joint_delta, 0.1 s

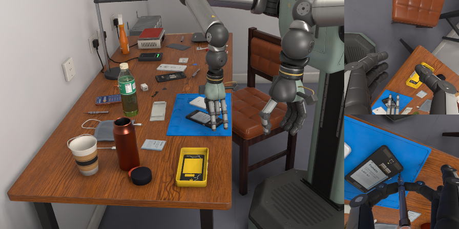R joints 104 24 -112 116 -71 -1 100, 463 -91 58, 10 -2 -100, 16 99 0, 5, tips 0 -13 129, 23 81 144, 0 10 131, -23 81 144. L joints 139 55 -126 125 -76 15 -26, 472 292 216, 18 0 -98, 98 -1 18, 52, tips 0 36 145, 23 -34 146, 0 -34 146, -23 -34 146. Torso joints 629. Base. Camera 1056 971 770, -33 -80 -49, -90 42 -8

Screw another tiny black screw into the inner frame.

R516471475480502526780495t500522483i500501500m500467467r500501500 L500500500500500500500499t500500500i500500500m500500500r500500500 B500500500
